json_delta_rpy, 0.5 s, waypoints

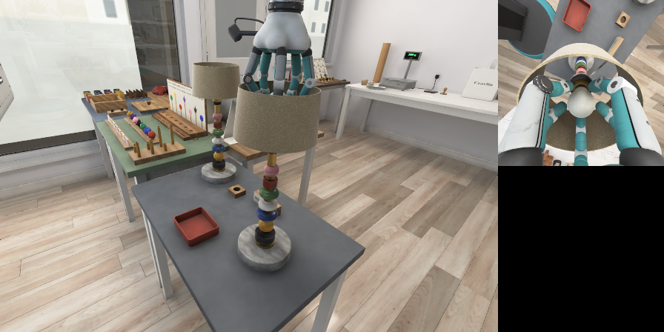R 568 61 421, 0 0 -100, 91 -42 0, 51, tips 0 -33 147, 32 -10 147, 20 28 147, -20 27 147, -32 -10 146. Base. Camera 241 -292 528, 53 71 -48, 81 -58 4

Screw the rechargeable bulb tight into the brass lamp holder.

{"arm": {"position": {"x": 0.7, "y": 0.1, "z": 0.1}, "rotation": {"roll": 0.0, "pitch": 0.1, "yaw": 60.5}, "thumb": {"thumb_x": 0.0, "thumb_y": -0.1, "thumb_z": 0.0}, "index": {"index_x": 0.1, "index_y": 0.1, "index_z": 0.0}, "middle": {"middle_x": -0.6, "middle_y": 0.0, "middle_z": -0.7}, "ring": {"ring_x": 0.2, "ring_y": 0.0, "ring_z": -0.1}, "little": {"little_x": 0.4, "little_y": -0.1, "little_z": -0.1}}}
